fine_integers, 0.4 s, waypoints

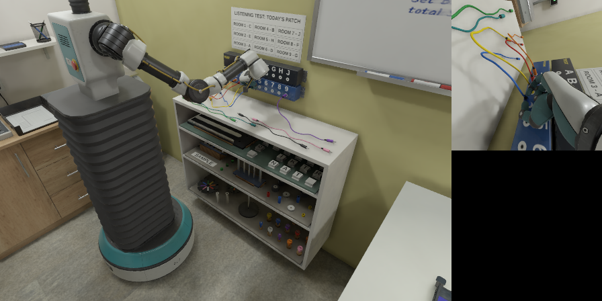R 629 -289 960, 61 12 -79, -5 99 11, 6, tips 18 31 107, 19 61 108, 7 44 66, -10 42 57, -22 41 51. Base. Camera -460 -1155 1549, 58 57 -58, 68 -73 -3
62923,-28873,95956,-168,24804,1575,639,1820,3131,10698,1863,6115,10850,658,4424,6550,-967,4214,5710,-2217,4089,5146,0,0,0

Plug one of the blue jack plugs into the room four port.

62109,-28807,95617,-258,25007,1615,0,1722,3510,10587,1907,5417,10679,656,4324,7479,-977,4008,6563,-2113,3877,5948,-15,5,-3
